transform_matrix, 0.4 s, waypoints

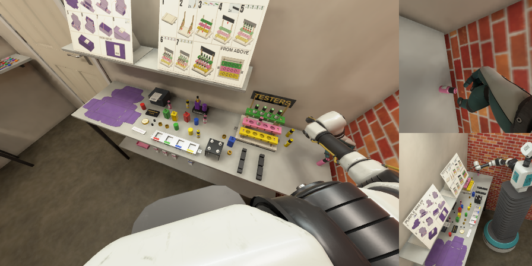R 182 -729 105, -51 4 -86, -2 -100 -3, 18, tips 15 24 125, 15 70 125, 6 44 74, -10 40 66, -22 39 60. Base. Head -14 55. Camera 60 -25 711, 55 -14 -82, -24 -97 0
matrix: 0.863 -0.017 -0.505 0.182 0.003 -0.999 0.038 -0.729 -0.506 -0.035 -0.862 0.105; gripper: 0.018; thumb: 0.015 0.024 0.125; index: 0.015 0.070 0.125; middle: 0.006 0.044 0.074; ring: -0.010 0.040 0.066; little: -0.022 0.039 0.060
base: 0.000 0.000 0.000
head: -0.245 0.961

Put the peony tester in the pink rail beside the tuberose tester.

matrix: 0.867 -0.024 -0.498 0.173 -0.020 -1.000 0.014 -0.734 -0.499 -0.002 -0.867 0.060; gripper: 0.017; thumb: 0.015 0.023 0.125; index: 0.015 0.070 0.126; little: -0.021 0.039 0.060
